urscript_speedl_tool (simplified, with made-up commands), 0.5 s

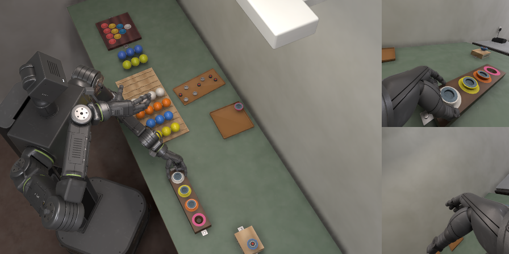R -222 1144 844, 35 28 90, 93 4 -37, 81, tips 13 -10 103, 18 89 104, 3 90 105, -11 90 102, -24 88 86. L -114 1691 801, 11 70 -70, -99 -2 -17, 38, tips 12 -4 105, 12 -74 106, 5 -36 62, -9 -34 55, -18 -33 50. Base. Camera 1729, -3 85 52, 100 3 0

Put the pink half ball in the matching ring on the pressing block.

right: speedl(in_tool([0.000, 0.000, 0.000, 0.00, 0.00, 0.00]), a=5)
right: rq_move(0)
right: set_thumb([0.000, 0.000, 0.000])
right: set_index([0.000, 0.000, 0.000])
right: set_middle([0.000, 0.000, 0.000])
right: set_ring([0.000, 0.000, 0.000])
right: set_little([0.000, 0.000, 0.000])
left: speedl(in_tool([0.007, 0.044, -0.037, 0.00, 0.00, 0.00]), a=5)
left: rq_move(132)
left: set_thumb([0.000, 0.000, 0.000])
left: set_index([0.000, 0.000, 0.000])
left: set_middle([0.000, 0.000, 0.000])
left: set_ring([0.000, 0.000, 0.000])
left: set_little([0.000, 0.000, 0.000])
set_base([0.000, 0.000, 0.000])
